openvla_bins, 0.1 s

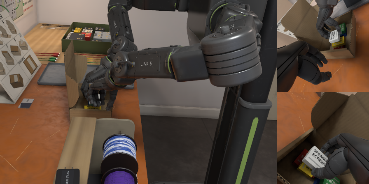R -155 16 1078, -8 90 43, -98 0 -20, 35, tips 13 13 105, 18 61 105, 3 61 105, -10 60 102, -23 56 91. L -102 39 924, -14 87 48, 67 44 -60, 20, tips 12 -23 104, 18 -55 105, 3 -56 105, -11 -56 102, -23 -58 91. Base. Camera 563, 9 -90 -42

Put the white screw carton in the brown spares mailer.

127 133 130 128 128 128 66 128 128 128 128 128 128 128 128 128 128 128 128 128 128 128 128 128 128 128 128 128 64 128 128 128 128 128 128 128 128 128 128 128 128 128 128 128 128 128 128
